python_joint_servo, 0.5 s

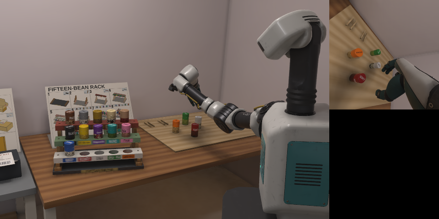R joints 50 60 55 0 -90 16, 332 -805 183, -43 -18 -88, 39 -92 0, 56, tips 15 11 124, 23 82 126, 6 83 125, -10 40 66, -21 39 59. Torso joints 290. Base. Camera 203 767 612, 18 -94 -28, -98 -20 4
arm.servo_j([0.877, 1.051, 0.953, 0.007, -1.575, 0.285])
arm.gripper.move(0.056)
arm.move_thumb(0.015, 0.011, 0.124)
arm.move_index(0.023, 0.082, 0.126)
arm.move_middle(0.006, 0.083, 0.125)
arm.move_ring(-0.010, 0.040, 0.066)
arm.move_little(-0.021, 0.039, 0.059)
torso.move(0.290)
base.move(0.000, 0.000, 0.000)

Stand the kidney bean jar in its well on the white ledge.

arm.servo_j([0.653, 1.057, 0.978, 0.115, -1.480, 0.444])
arm.move_middle(0.006, 0.082, 0.125)
